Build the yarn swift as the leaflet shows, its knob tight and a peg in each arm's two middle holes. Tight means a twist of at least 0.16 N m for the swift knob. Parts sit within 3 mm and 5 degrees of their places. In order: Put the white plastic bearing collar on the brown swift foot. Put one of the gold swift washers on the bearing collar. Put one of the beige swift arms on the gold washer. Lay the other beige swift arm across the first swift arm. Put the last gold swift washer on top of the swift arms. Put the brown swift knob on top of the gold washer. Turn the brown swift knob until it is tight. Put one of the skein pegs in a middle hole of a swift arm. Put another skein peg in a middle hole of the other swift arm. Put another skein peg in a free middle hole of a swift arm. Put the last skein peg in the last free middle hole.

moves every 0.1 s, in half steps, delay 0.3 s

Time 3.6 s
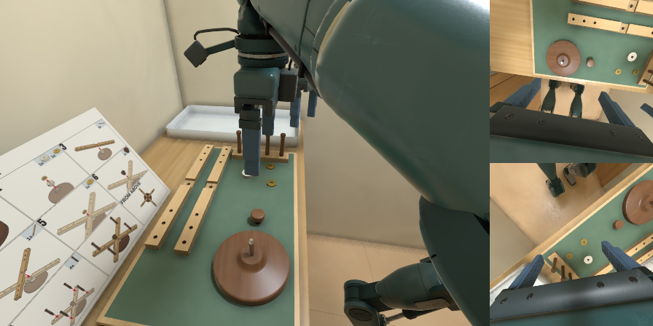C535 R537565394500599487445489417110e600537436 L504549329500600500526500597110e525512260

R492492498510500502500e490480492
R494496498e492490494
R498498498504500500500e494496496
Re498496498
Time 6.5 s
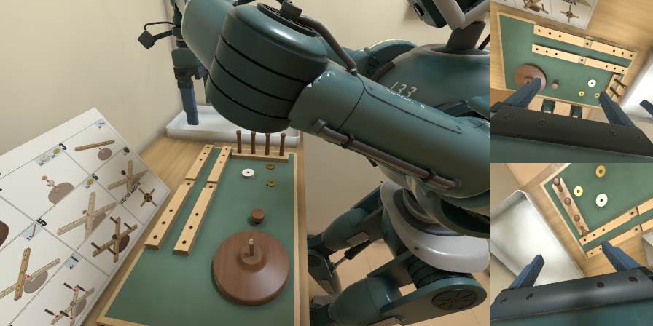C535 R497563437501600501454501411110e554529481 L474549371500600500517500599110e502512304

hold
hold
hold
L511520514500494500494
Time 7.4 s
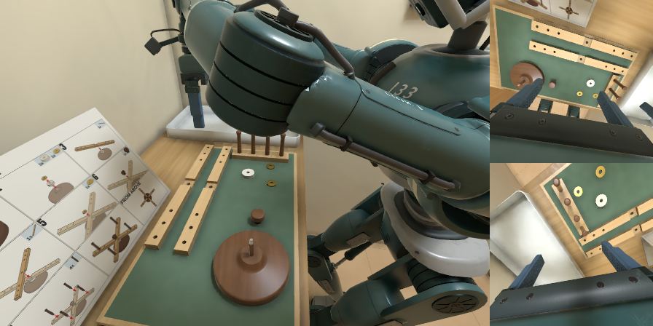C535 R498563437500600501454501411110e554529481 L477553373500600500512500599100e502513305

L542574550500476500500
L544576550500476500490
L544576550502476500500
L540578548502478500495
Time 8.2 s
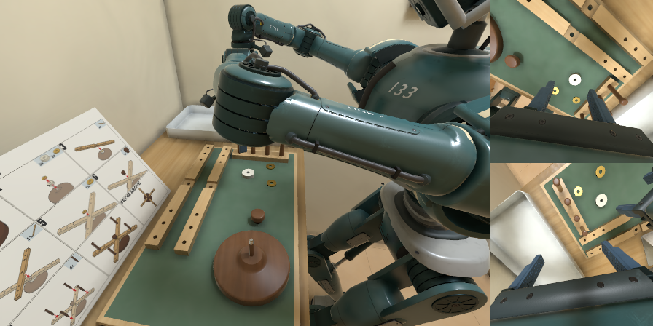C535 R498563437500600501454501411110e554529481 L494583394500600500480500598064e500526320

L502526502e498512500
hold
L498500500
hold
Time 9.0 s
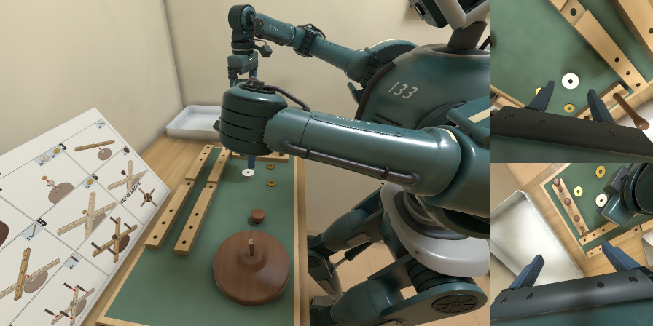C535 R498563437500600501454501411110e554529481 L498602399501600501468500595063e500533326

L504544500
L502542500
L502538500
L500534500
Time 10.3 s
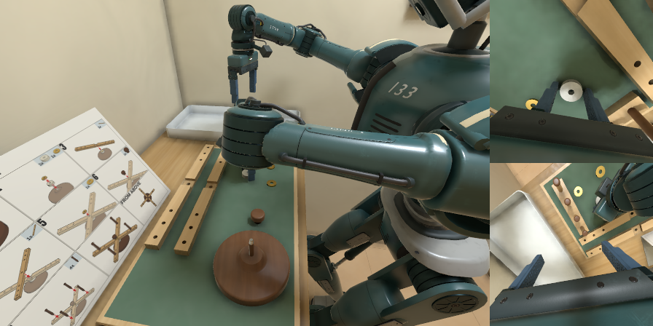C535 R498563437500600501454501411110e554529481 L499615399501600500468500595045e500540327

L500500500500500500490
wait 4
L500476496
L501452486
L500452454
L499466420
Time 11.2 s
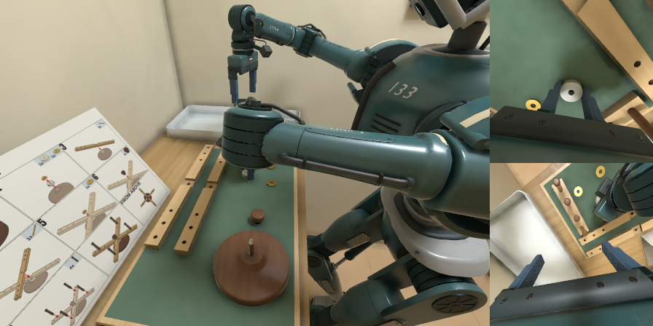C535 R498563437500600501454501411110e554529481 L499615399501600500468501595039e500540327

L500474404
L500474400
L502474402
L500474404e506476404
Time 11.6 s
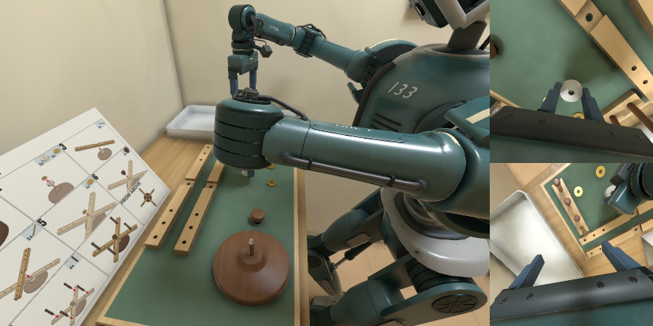C535 R498563437500600501454501411110e554529481 L499606392500600500468500595039e498534317

L500474402e514476403
L500474402e520484401
L502474402e528486401
L500474402e536486400
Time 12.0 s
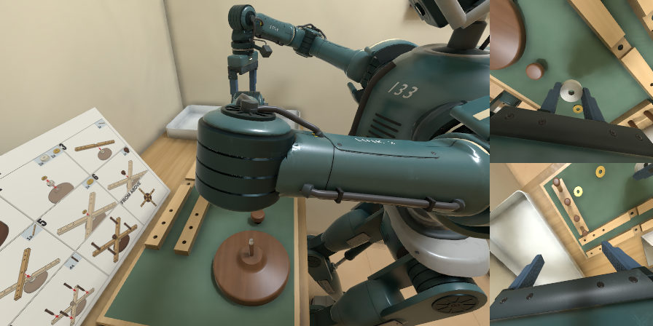C535 R498563437500600501454501411110e554529481 L500601371500600500468500595039e498528295

L500474402
L500474400
L502474402
L500478410
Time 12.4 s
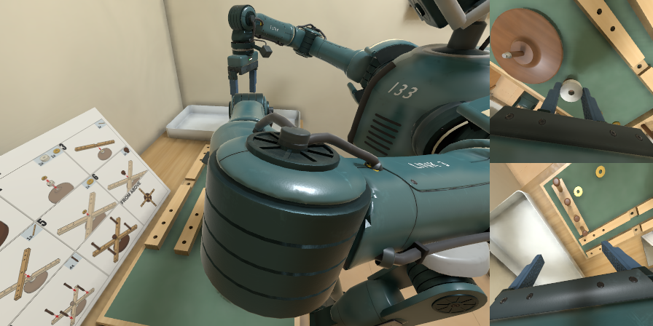C535 R498563437500600501454501411110e554529481 L500594347500600501468500595039e504525273

L499492432
L500504456
L499506478
L500504494
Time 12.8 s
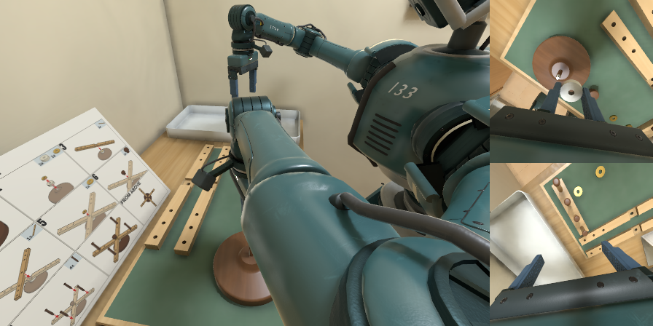C535 R498563437500600501454501411110e554529481 L500589326500600500468500595039e516526253

hold
hold
hold
L498506500502500500500
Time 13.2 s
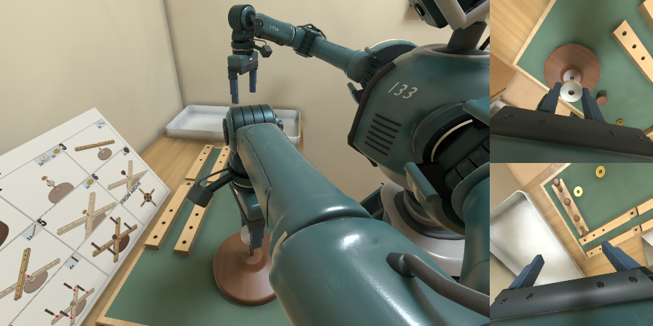C535 R498563437500600501454501411110e554529481 L500589320500600500468500595039e520528249

L498510500
L498514500
L500514502
L500516502
L500516500e500500498
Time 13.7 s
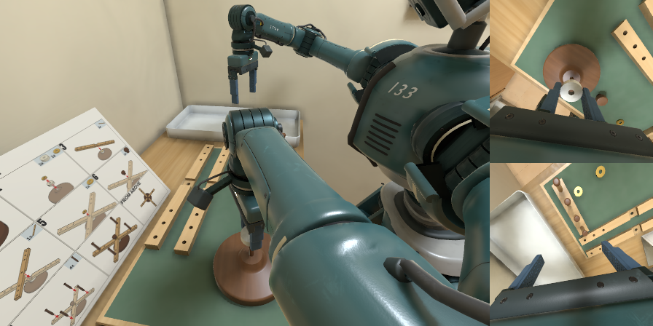C535 R498563437500600501454501411110e554529481 L500590320501600500468500595039e520529248

L500520500
L500524500
L500530500500500500490
L500534500500498500490
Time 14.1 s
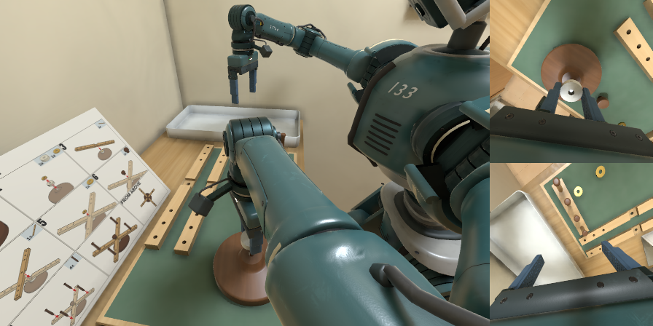C535 R498563437500600501454501411110e554529481 L500594321501600501468500595039e519529249

L500536500500498500490
L498532500
L500518500
hold
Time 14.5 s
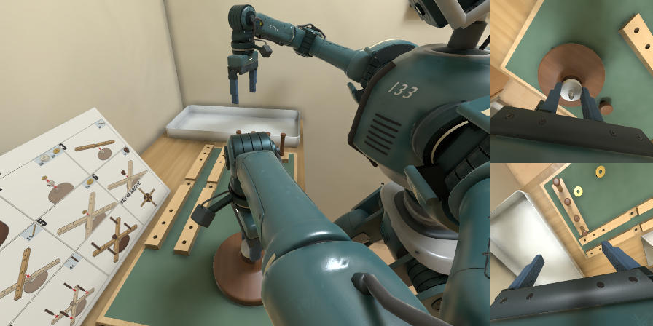C535 R498563437500600501454501411110e554529481 L500600321501600500467500595036e518532249

L500500500
hold
L500500500500500500518
hold
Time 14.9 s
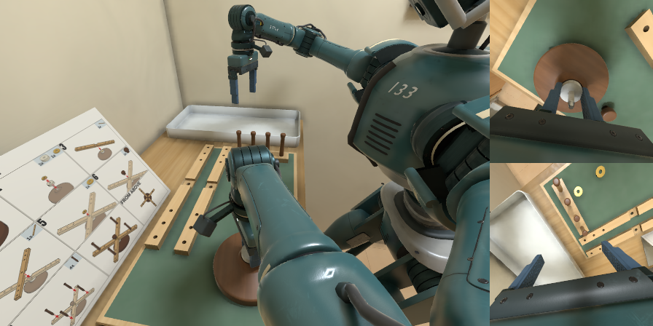C535 R498563437500600501454501411110e554529481 L500605321501600501467500594036e518534249

hold
hold
L500496500
L500476500
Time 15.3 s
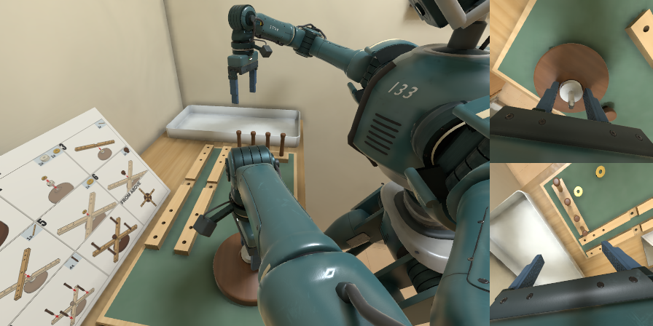C535 R498563437500600501454501411110e554529481 L500605321501600501467500594052e518534249

L500454500
L500440500500502500500e508472498
L502440508e504468502
L512464542500502500500
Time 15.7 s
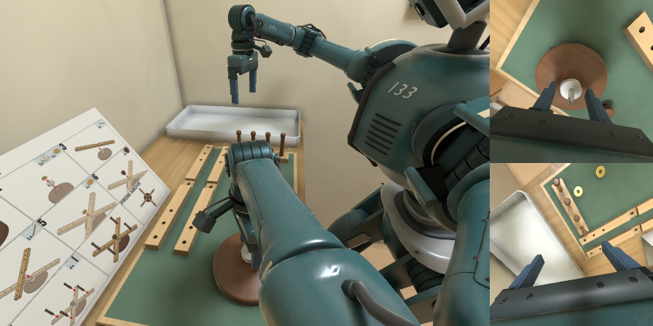C535 R498563437500600501454501411110e554529481 L500602321501600501467500594054e518533249

L519494577500504500500
L524514595500504500500
L526518599500504500500
L526518599500504500500e448494602
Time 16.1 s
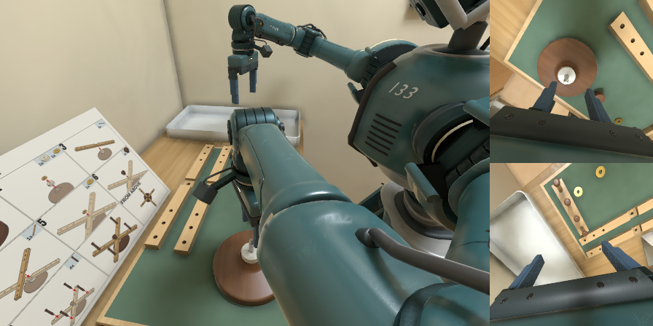C535 R498563436500600501454501411110e554529481 L502591327500600501469499595054e517527252

L524516599502504500500e458494602
L526516599502504500500e466498603
L526518597
L526518597500504500500
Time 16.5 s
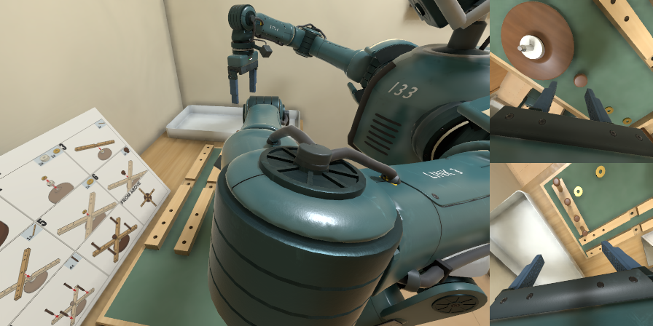C535 R498563437500600501454501411110e554529481 L507595348501600500472500596054e504526272

L526516597502504500497
L526516595502504500500
L522516589502504502500
L517522567
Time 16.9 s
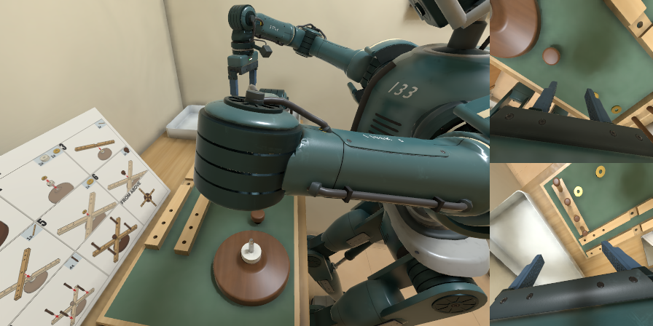C535 R498563437500600501454501411110e554529481 L513599370501600500474500597054e498526295

L512524542500502500500
L505516518
hold
hold
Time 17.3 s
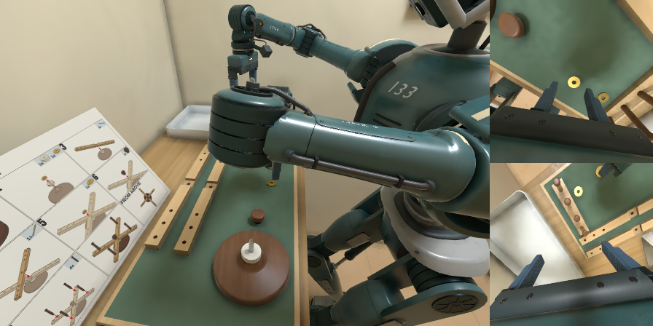C535 R498563437500600501454501411110e554529481 L517603387500600500476500597051e498530315

hold
hold
L500516500502500500495
L500530500500500500494
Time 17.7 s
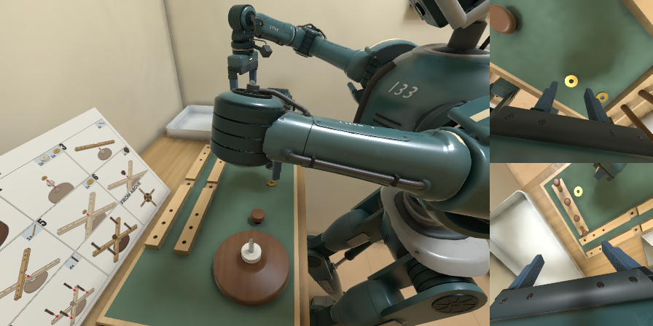C535 R498563437500600501454501411110e554529481 L517605388500600500477500597051e498531318

L500534500
L500532500
L498530500
L498526500e500508504
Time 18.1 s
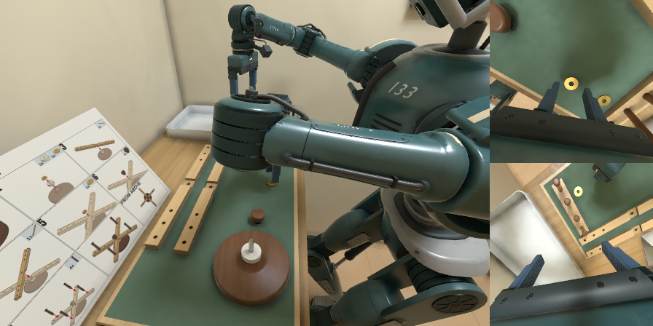C535 R498563437500600501454501411110e554529481 L517609388500600500477500597045e498533318

L500516500
hold
hold
L500500500502500500460
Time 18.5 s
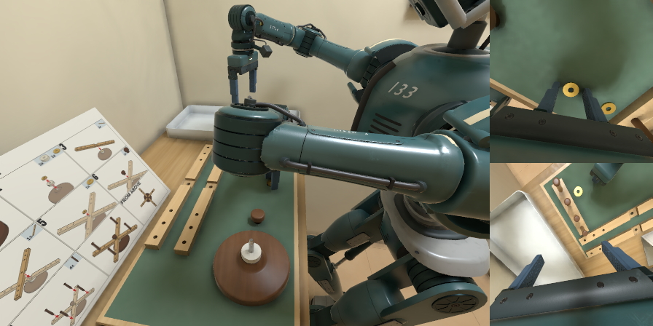C535 R498563437500600501454501411110e554529481 L517614388501600500477500597045e498536319

L500500500500500500460
L500500500500500500460
L500500500500500500467
hold
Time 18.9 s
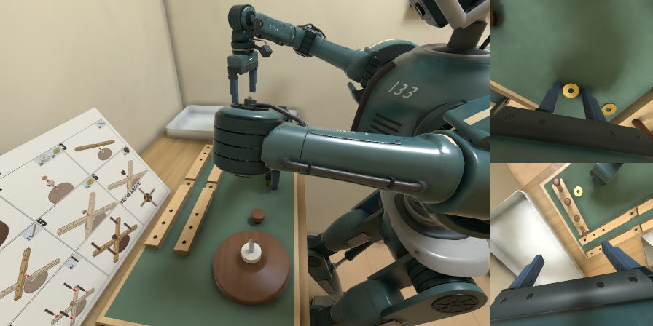C535 R498563437500600501454501411110e554529481 L517615388501600501477499597038e498536319

hold
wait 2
L500474496500494500500
L497450486500486500500
L488452454500474500500
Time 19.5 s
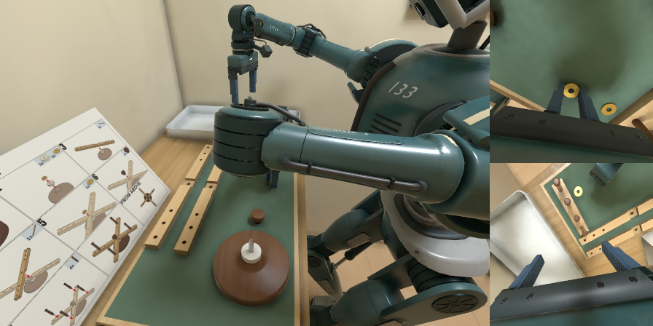C535 R498563437500600501454501411110e554529481 L517615388501600501477499597027e498536319

L479464421500466500500
L474470405500462500500
L476470403498462500500
L476470405498462498500e514474399
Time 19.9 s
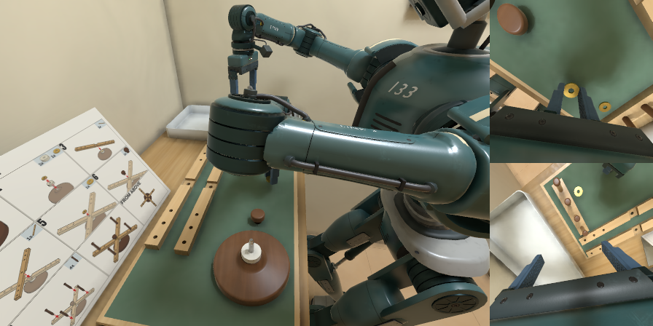C535 R498563437500600501454501411110e554529481 L515606381500600501463499593027e498532313

L474470405498462498500e522474399
L474470403498462500500
L476470403498462500500
L476470405500464500500
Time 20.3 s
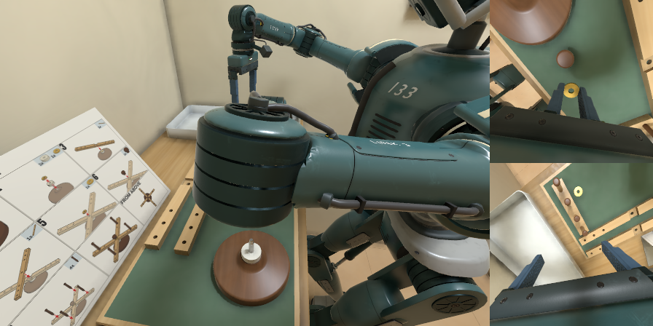C535 R498563437500600501454501411110e554529481 L510600360500600501438500579027e499526291

L474470403500462500500
L476472405498462498500
L478474411498466498500e557500422
L483488433498474500500
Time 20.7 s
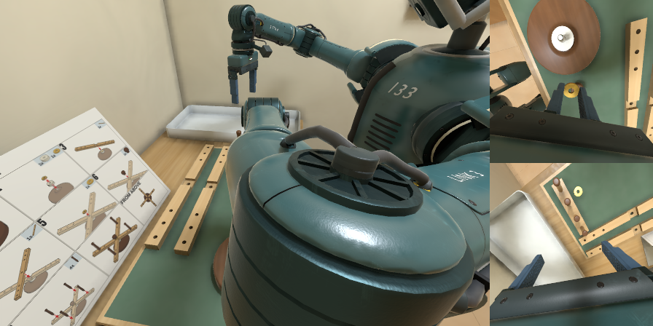C535 R498563437500600501454501411110e554529481 L505594342500600501421499561027e507524268

L488502456498480500500
L493506478498488500500
L496504494
hold
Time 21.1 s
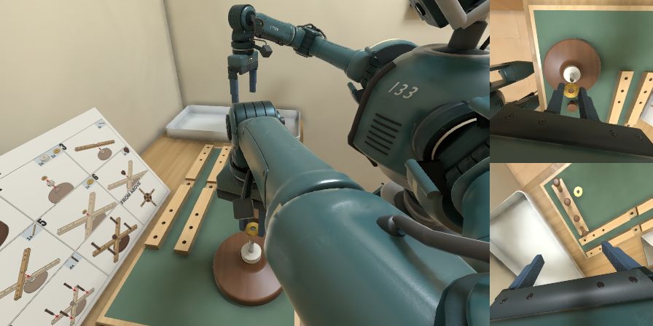C535 R498563437500600501454501411110e554529481 L501589322500600501407500537027e518524251

hold
hold
L500504500
L500510500502500500500
L500514500
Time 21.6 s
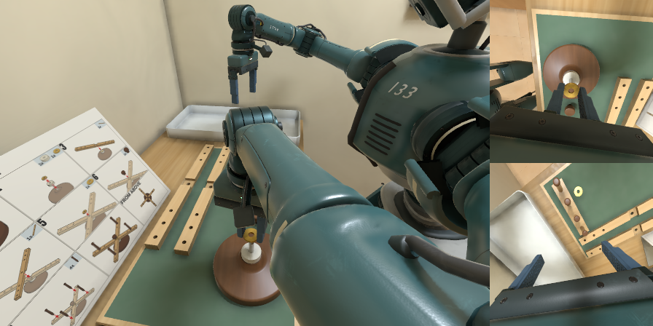C535 R498563437500600501454501411110e554529481 L500590321500600500406500534027e520525249

L500516500
L500516500
L500518500
L500522500
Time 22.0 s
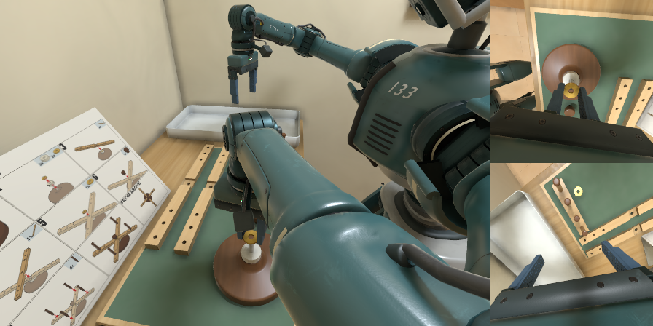C535 R498563437500600501454501411110e554529481 L500592321501600501406500534027e520526249

L500528500
L498530500
L500530500
L500520500
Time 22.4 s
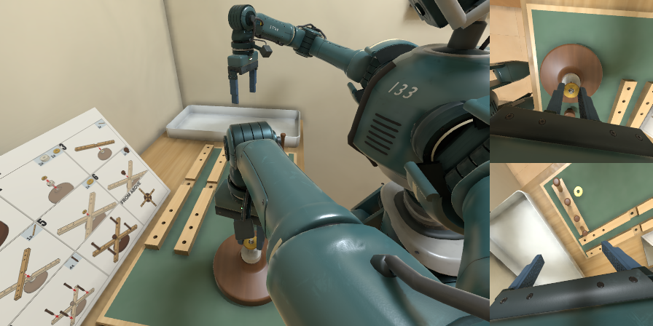C535 R498563437500600501454501411110e554529481 L500596321501600501406500534027e519528249

hold
hold
L500502500500500500517
hold
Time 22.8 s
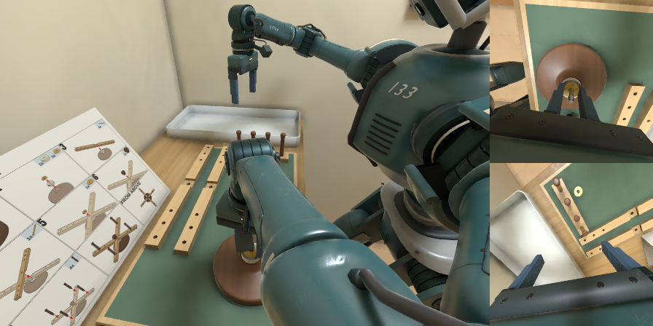C535 R498563437500600501454501411110e554529481 L500602321501600501406500534027e518530249

hold
hold
L500488500
L500464500e508478496
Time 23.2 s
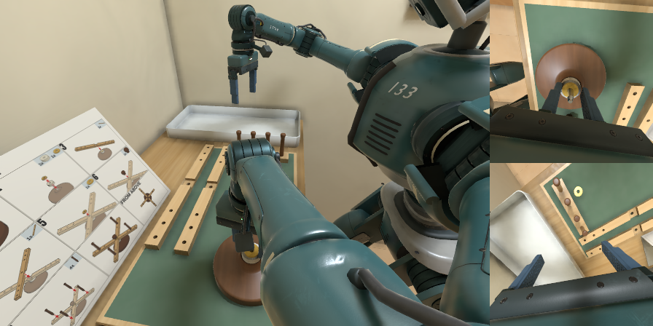C535 R498563437500600501454501411110e554529481 L500602321500600501406500534041e518530249

L500444502
L498432506500498500500
L487446529500496500503
L471482563500494498500
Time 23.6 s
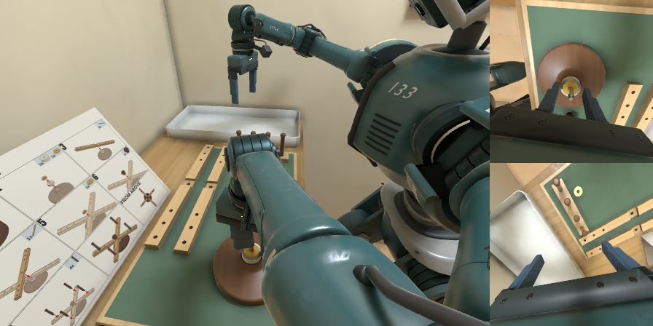C535 R498563437500600501454501411110e554529481 L500600321501600501406500534044e519529249

L462512586500494498500
L458522592500494500500
L460520590500494502503e452496588
L460522590502494502500e458500592
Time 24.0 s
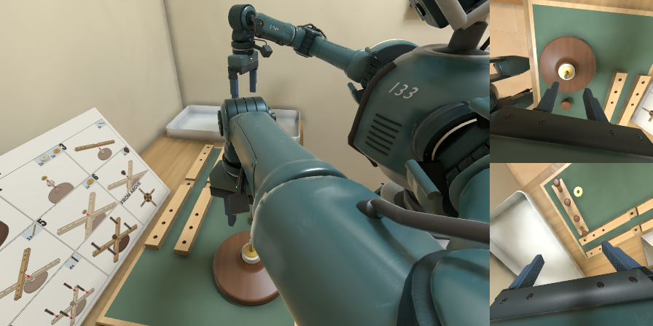C535 R498563436500600501454501411110e554529481 L497588327501600501405500532047e515524255

L458522590502492500500
L458522590502494500500
L460522590500494502503
L460522590500494502500
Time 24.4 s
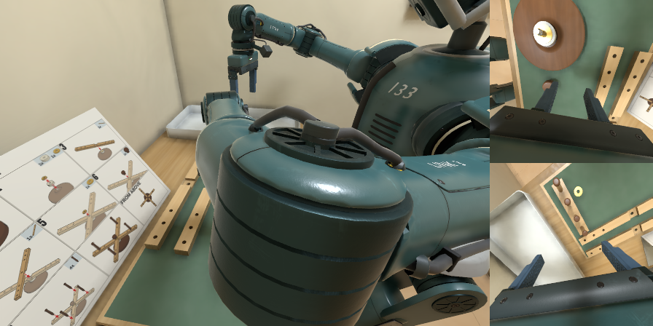C535 R498563437500600501454501411110e554529481 L489592345501600500404501528050e504523275

L458522590502494502500
L460522586502494502500
L467524573502494500500
L478526549
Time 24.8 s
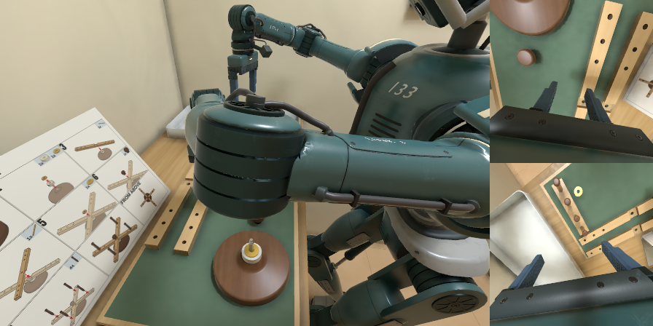C535 R498563437500600501454501411110e554529481 L479598366501600500402501522053e498527296

L485522525500498502500
L492512508
hold
hold
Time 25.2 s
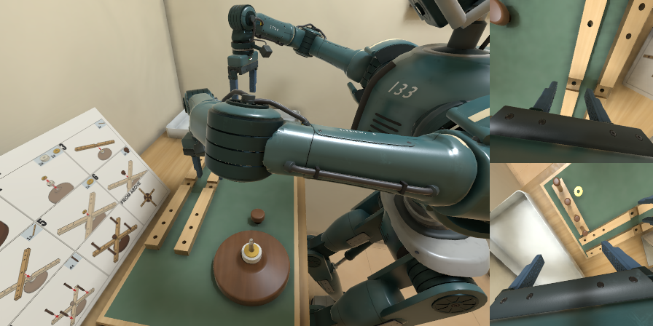C535 R498563437500600501454501411110e554529481 L472603382502600501402502518053e497533313

hold
L498514500500500500495
L498530500500500500494
L498536500
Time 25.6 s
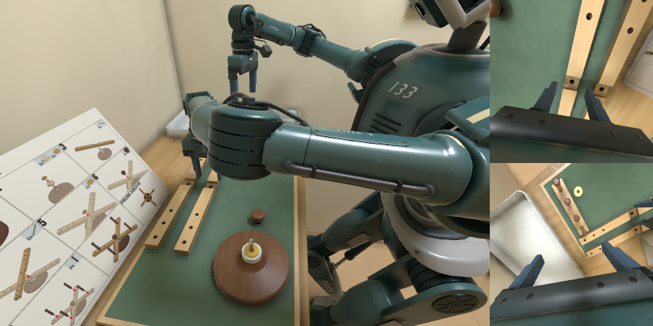C535 R498563437500600501454501411110e554529481 L471604383501600501402501518053e497534314

L498534500
L500530500
L500526500
L500516500
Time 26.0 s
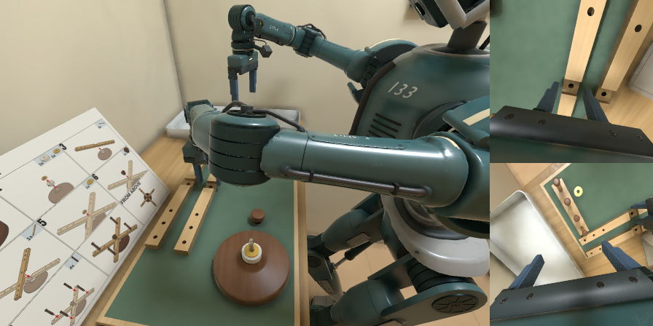C535 R498563437500600501454501411110e554529481 L470610383501600501402501518047e497537315

hold
hold
L500500500500500500460
L500500500500500500460
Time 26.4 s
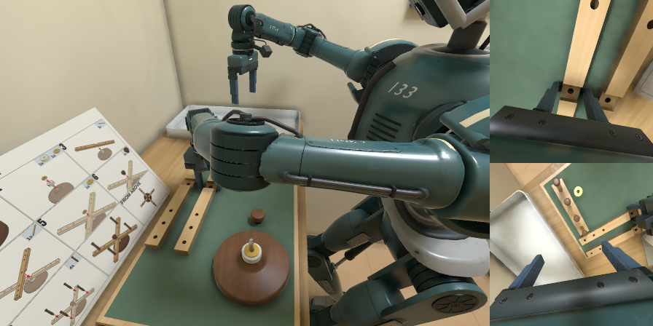C535 R498563437500600501454501411110e554529481 L470615383501600501402501518047e497540316

L500500500500500500460
L500500500500500500464
hold
hold
hold
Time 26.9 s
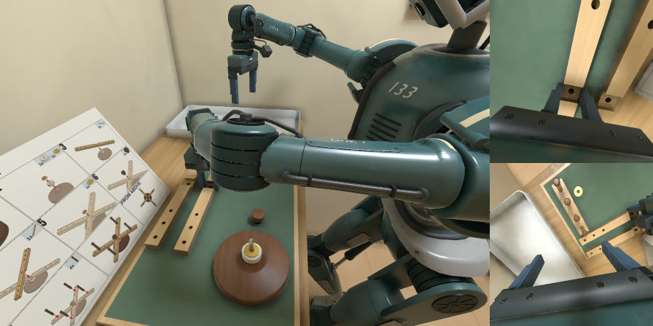C535 R498563437500600501454501411110e554529481 L471615383501600501402501518032e497540316

hold
L500476500
L500450500
L500424500
L502410500
L504400496e508440490
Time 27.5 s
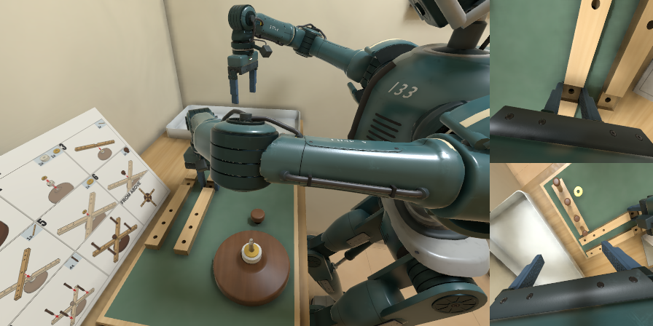C535 R498563437500600501454501411110e554529481 L471613383501600501402501518032e497539315

L507402486500504500500
L518418461498512500500
L529442437500522500500
L537470418500526500500
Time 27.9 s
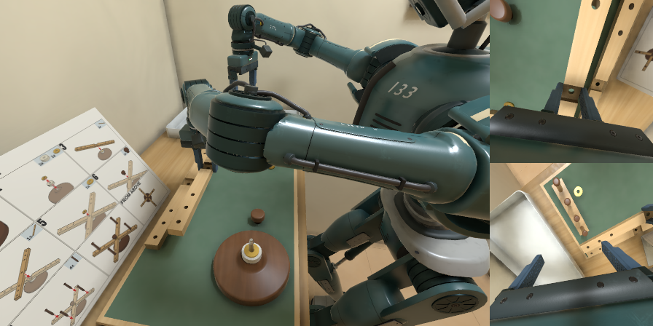C535 R498563437500600501454501411110e554529481 L471595383501600501402500518032e498529313

L540496408500530498500
L542508406498532498500
L542510408498530500500
L542510408500530500500
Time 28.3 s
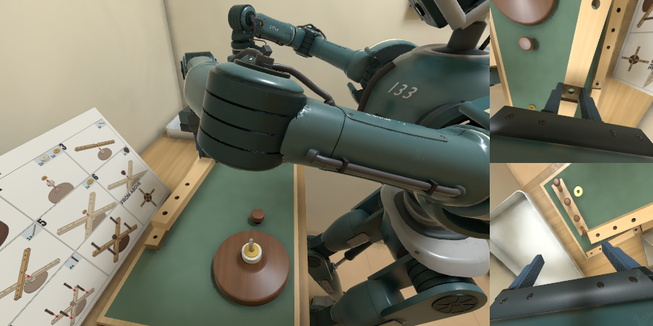C535 R498563437500600501454501411110e554529481 L476581371500600501405500532032e499520299

L542512406500530498500
L544512406498530498500e538508408
L544512406498530500500e544510412
L542510410498530500500e550514412
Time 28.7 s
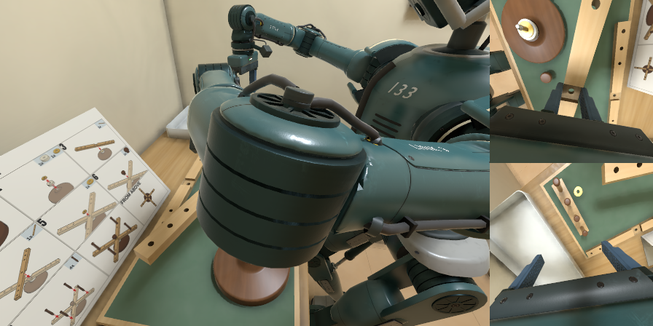C535 R498563437500600501454501411110e554529481 L486583350500600501415499553032e503522277

L538512414500528498500e555520418
L529518435500522498500
L518522461498514498500
L509516484
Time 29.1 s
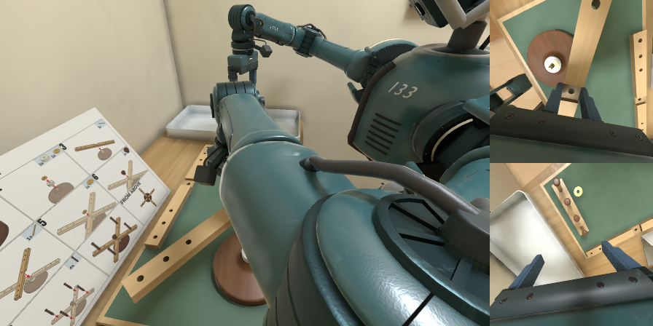C535 R498563437500600501454501411110e554529481 L495585331500600501430499571032e513524258

L502506494
hold
hold
hold
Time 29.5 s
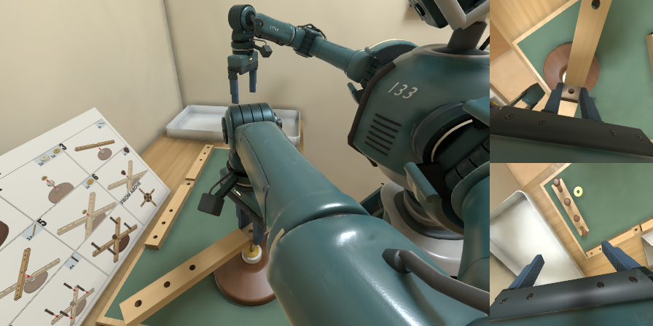C535 R498563437500600501454501411110e554529481 L500589321501600500438500579032e519528249

L500504502
L502510502502500502500
L502514500
L500514500
L500514500
